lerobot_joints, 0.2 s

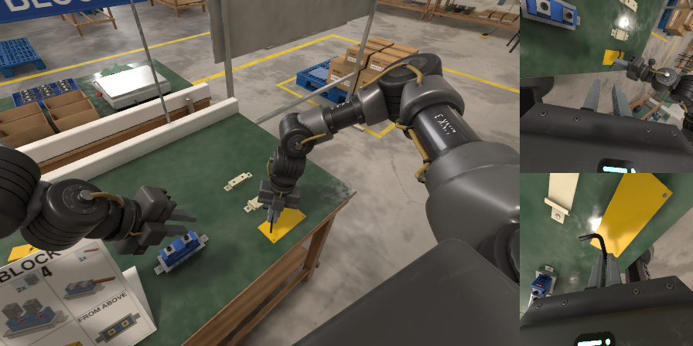R joints 91 43 -121 106 -52 1 6, 467 -270 890, -5 20 -98, -58 -81 -14, 6. L joints 91 22 -90 125 -53 -15 21, 432 -37 1083, 14 -63 -77, 17 -75 64, 22. Torso joints 813. Head -29 46. Camera 121 -38 1510, 61 -33 -72, -48 -88 0
{"right_j1.pos": 91.0, "right_j2.pos": 42.6, "right_j3.pos": -120.9, "right_j4.pos": 105.8, "right_j5.pos": -51.5, "right_j6.pos": 0.8, "right_j7.pos": 5.5, "right_grip.pos": 5, "left_j1.pos": 91.0, "left_j2.pos": 21.9, "left_j3.pos": -89.7, "left_j4.pos": 124.6, "left_j5.pos": -53.0, "left_j6.pos": -14.9, "left_j7.pos": 20.5, "left_grip.pos": 20, "t1.pos": 812.7, "pan.pos": -28.6, "tilt.pos": 45.8}

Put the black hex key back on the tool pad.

{"right_j1.pos": 89.2, "right_j2.pos": 42.4, "right_j3.pos": -121.1, "right_j4.pos": 105.8, "right_j5.pos": -55.8, "right_j6.pos": -5.7, "right_j7.pos": 30.9, "right_grip.pos": 0, "left_j1.pos": 90.8, "left_j2.pos": 22.0, "left_j3.pos": -89.8, "left_j4.pos": 124.6, "left_j5.pos": -52.8, "left_j6.pos": -14.9, "left_j7.pos": 20.3, "left_grip.pos": 20, "t1.pos": 813.5, "pan.pos": -28.5, "tilt.pos": 45.7}
